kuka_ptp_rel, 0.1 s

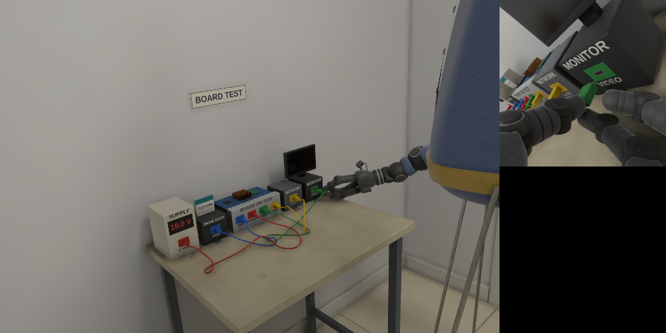R joints -16 40 11 82 -35 26 165, 675 -586 55, 85 48 -22, 17 -63 -75, 2, tips 0 -9 175, 15 27 160, -15 5 179. Torso joints 915. Base. Camera 53 648 585, 60 -74 -29, -79 -60 -10

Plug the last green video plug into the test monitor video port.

PTP_REL {A1 0.09, A2 -0.31, A3 0.44, A4 0.01, A5 -0.52, A6 -0.36, A7 -0.29}
GRIP(0.0)
SET_torso({t1 -1.0})
